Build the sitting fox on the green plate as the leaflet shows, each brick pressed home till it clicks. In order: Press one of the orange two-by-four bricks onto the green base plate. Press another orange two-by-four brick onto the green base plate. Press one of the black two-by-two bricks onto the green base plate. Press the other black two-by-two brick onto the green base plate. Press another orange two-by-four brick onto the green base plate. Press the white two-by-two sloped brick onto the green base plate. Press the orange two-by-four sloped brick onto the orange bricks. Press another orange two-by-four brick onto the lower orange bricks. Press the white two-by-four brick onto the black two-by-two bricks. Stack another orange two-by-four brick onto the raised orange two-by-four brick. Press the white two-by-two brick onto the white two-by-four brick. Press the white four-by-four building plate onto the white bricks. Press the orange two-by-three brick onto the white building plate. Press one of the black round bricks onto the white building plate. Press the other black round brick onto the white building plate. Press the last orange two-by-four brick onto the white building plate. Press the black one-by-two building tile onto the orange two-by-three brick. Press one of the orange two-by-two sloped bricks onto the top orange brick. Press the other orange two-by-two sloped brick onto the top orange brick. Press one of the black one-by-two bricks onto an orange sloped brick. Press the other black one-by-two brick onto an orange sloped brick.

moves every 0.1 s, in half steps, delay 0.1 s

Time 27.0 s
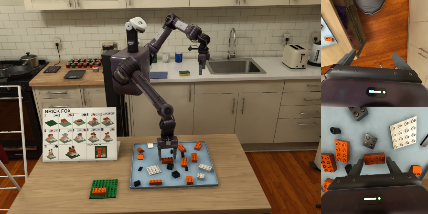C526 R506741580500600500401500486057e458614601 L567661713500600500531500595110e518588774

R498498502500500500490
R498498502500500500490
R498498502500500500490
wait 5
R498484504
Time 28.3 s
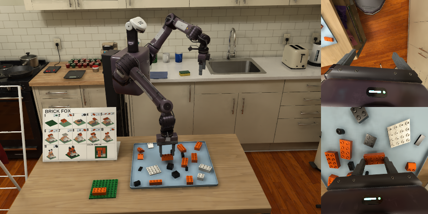C526 R505733579500600500401500486056e455610602 L567661713500600500531500595110e518588774

R434458465500502500500
R418478453500502500500
R409488445
R405492443498504502500
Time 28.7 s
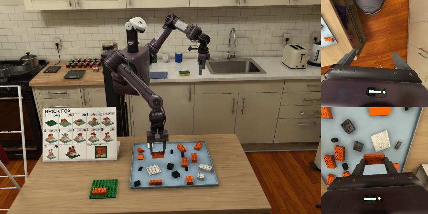C526 R488725569500600500401500488056e437606602 L567661713500600500531500595110e518588774

R407492445
R407492447500502500500
R405492447500502500500
R405494447
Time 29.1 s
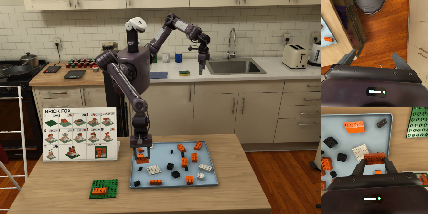C526 R470724558500600500401500490056e431605604 L567661713500600500531500595110e518588774

R407494445498502500500e490500502
R407492445498504500500
R405492445
R407494445500502500500
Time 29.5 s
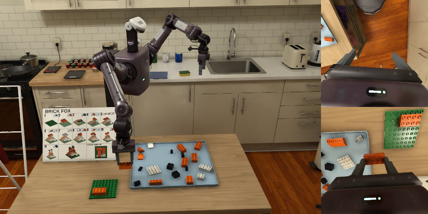C526 R447723544500600499400500492056e425605604 L567661713500600500531500595110e518588774

R409494447500504500500
R414500451
R424506457
R440518467498502502500
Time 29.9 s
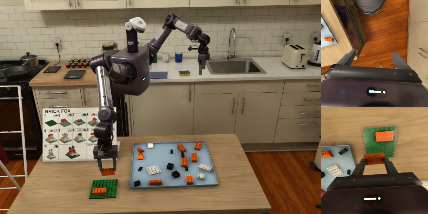C526 R430723534500600500400500493056e423609602 L567661713500600500531500595110e518588774

R454528474
R474530486
R490526498
R498518502
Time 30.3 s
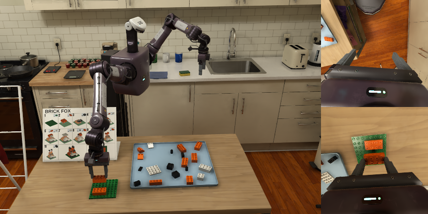C526 R422730529499600499400499494056e422617598 L567661713500600500531500595110e518588774

R498514504
hold
hold
R500498502
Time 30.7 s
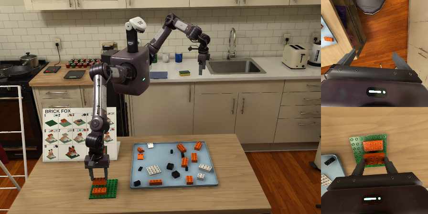C526 R422732529499600499400499494056e422618598 L567661713500600500531500595110e518588774

hold
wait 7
R498508504
R498518504
R500524502
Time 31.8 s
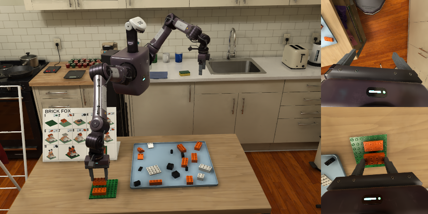C526 R422734529499600499400499494056e421620597 L567661713500600500531500595110e518588774

R500522500
R498516498
R498506496500500498500
R498504500
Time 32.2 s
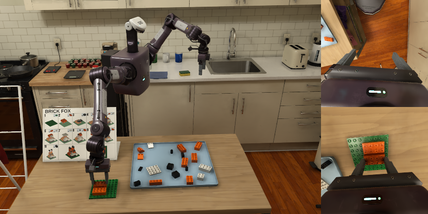C526 R422738528499600499400499494056e422623596 L567661713500600500531500595110e518588774

R498506502
R500506502
R500506502
R498510504
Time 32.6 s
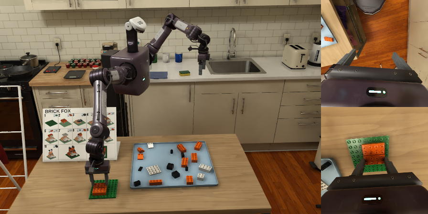C526 R422739528500600499400500494056e422625595 L567661713500600500531500595110e518588774

R498516504
R498520504
R498524504
R498528504
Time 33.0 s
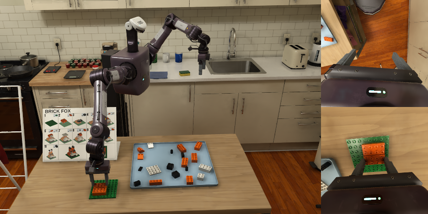C526 R422740528500600499400500494056e422626595 L567661714500600500531500595110e519588774

R498528504
R498528504
R498530504
R498532504
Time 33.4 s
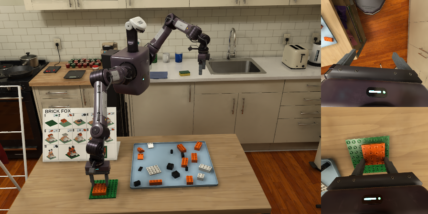C526 R422740527500600499400500494056e422627595 L567661714500600500531500595110e519588774

hold
hold
R498514504
R498500504502500500510
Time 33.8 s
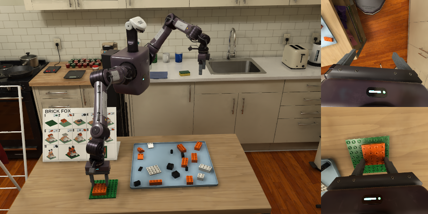C526 R422741527500600498400500495056e422627594 L567661714500600500531500595110e519588774

R498498504502500500508
R498496504
hold
hold
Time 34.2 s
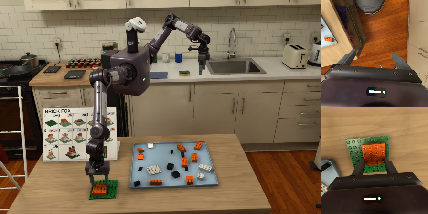C526 R422740527500600499400500495064e421625595 L567661713500600500531500595110e518588774

hold
R500496504
R500488504500502500500
R502474504500504500500
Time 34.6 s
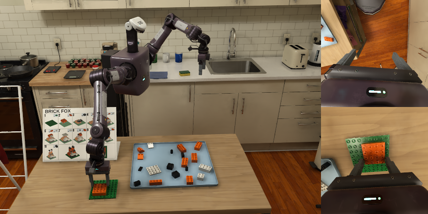C526 R422740528500600500400500495064e422625595 L567661713500600500531500595110e518588774

R514458508500510500500
R532452512500516500480
R562460517500522500500
R584476523500528500500
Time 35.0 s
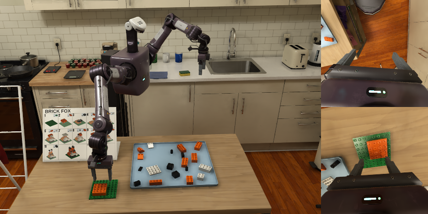C526 R430731529500600499400500507064e423618598 L567661713500600500531500595110e518588774

R594488527500530500500
R598494527500530500500
R598494527500530500500
R596494527500530498500
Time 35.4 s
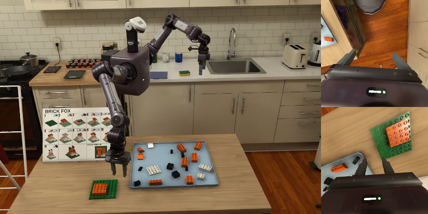C526 R452729535499600499404499529044e426618597 L567661713500600500531500595110e518588774

R596494529500530498500
R596494529500530500500
R598494527500530500500e552512490
R598494527500530500500
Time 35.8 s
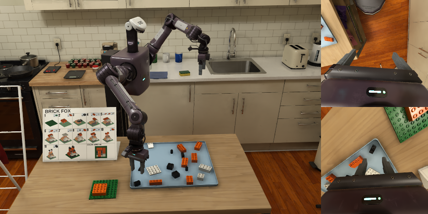C526 R473728540499600499414500551044e434620595 L567661713500600500531500595110e518588774

R598492527500528498500
R598492527500528498500
R598492527500530498500
R596496527500530498500
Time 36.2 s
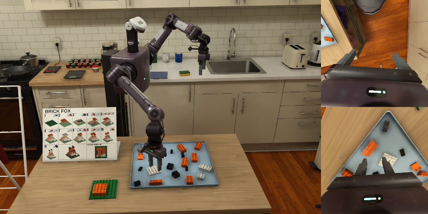C526 R495727545499600500427500569044e447622595 L567661713500600500531500595110e518588774

R590502527500526498500
R580510525500524500500
R562524517500522500500
R544534514500518498500
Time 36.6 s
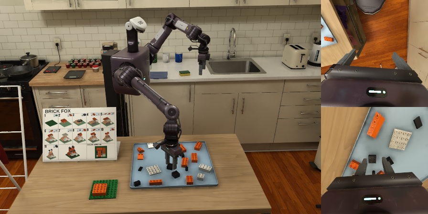C526 R513730550499600500442499581044e461626596 L567661713500600500531500595110e518588774

R520534508498512498500
R504524504
R496512502
hold
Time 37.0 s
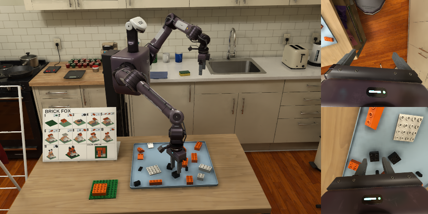C526 R516737550500600499446500584044e464630596 L567661713500600500531500595110e518588774

hold
R500496502500500500500
hold
hold
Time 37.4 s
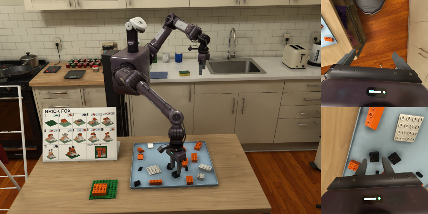C526 R516737550500600499446500584044e464630596 L567661713500600500531500595110e518588774

hold
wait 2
R496506504
R496516504
R498522502
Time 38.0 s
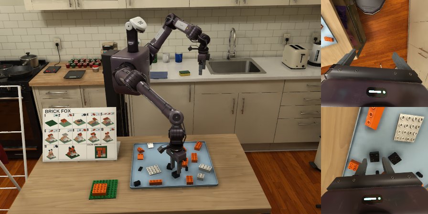C526 R516738550500600500446500584044e464631596 L567661713500600500531500595110e518588774

R500522502
R498520502e522506508
R498514502e524496512
R498506504
